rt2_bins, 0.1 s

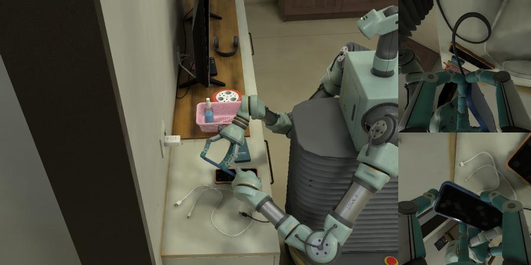R 540 4 147, 51 60 -62, -85 23 -48, 88, tips 0 -62 147, 41 18 147, -45 22 148. L 449 32 85, 1 -80 -60, 48 53 -70, 2, tips 0 10 133, 7 -5 133, -4 -7 132. Base. Camera 507 1217 1280, 6 -77 -63, -100 -2 -7

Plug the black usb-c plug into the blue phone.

0 128 128 128 128 128 128 123 128 128 128 128 128 128 128 128 128 129 127 129 128 128 128 251 128 128 128 128 128 128 128 128 128 128 128 128
